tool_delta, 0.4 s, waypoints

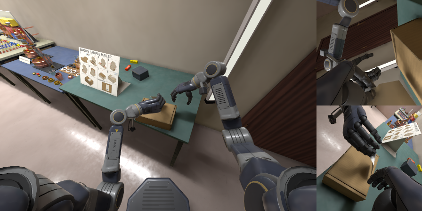R 131 442 417, 5 100 -2, -93 5 35, 65, tips 15 7 124, 21 87 125, 4 87 126, -13 87 121, -27 88 110. L 4 423 409, 33 24 91, -94 13 31, 0, tips 16 -42 123, 22 -52 126, 4 -53 124, -12 -46 121, -27 -49 109. Base. Head 0 49. Camera 1382, 0 75 66, 100 0 0

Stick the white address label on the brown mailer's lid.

R501504507500500500501t500501500i500499501m500500500l500502500 L511508507508500509500t501488495i499510497m501503499r500499500 B500500500 E499500
